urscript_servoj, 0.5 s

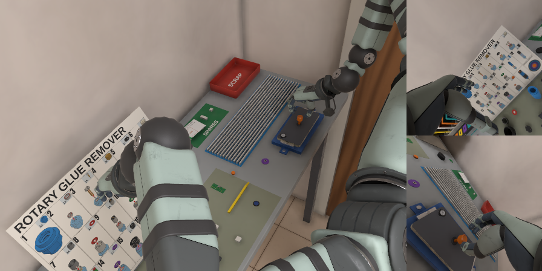R joints 133 53 -17 137 -22 48 -70, 373 -323 76, 10 -7 -99, 99 -1 10, 28, tips 13 19 104, 19 60 105, 5 60 105, -8 34 55. L joints 147 62 56 121 72 0 -34, 468 292 324, 0 0 -100, -100 0 0, 81, tips 13 10 103, 18 -89 104, 3 -89 105, -11 -90 102. Torso joints 821. Base. Camera 90 513 879, 45 -54 -71, -83 -54 -11
servoj([2.3244, 0.9213, -0.2917, 2.3914, -0.3772, 0.8303, -1.2262]) # right
rq_move(165) # right
set_thumb([0.013, 0.019, 0.104]) # right
set_index([0.019, 0.060, 0.105]) # right
set_middle([0.005, 0.060, 0.105]) # right
set_ring([-0.008, 0.034, 0.055]) # right
servoj([2.5697, 1.0860, 0.9849, 2.1065, 1.2575, -0.0033, -0.5983]) # left
rq_move(0) # left
set_thumb([0.013, 0.010, 0.103]) # left
set_index([0.018, -0.089, 0.104]) # left
set_middle([0.003, -0.089, 0.105]) # left
set_ring([-0.011, -0.090, 0.102]) # left
set_torso([0.821])
set_base([0.000, 0.000, 0.0000])

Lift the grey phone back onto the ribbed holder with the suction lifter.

servoj([2.3698, 0.9025, -0.3252, 2.4067, -0.3660, 0.8283, -1.2141]) # right
rq_move(186) # right
set_thumb([0.013, 0.021, 0.104]) # right
set_index([0.020, 0.058, 0.105]) # right
set_middle([0.005, 0.058, 0.105]) # right
set_base([0.000, 0.000, -0.0003])
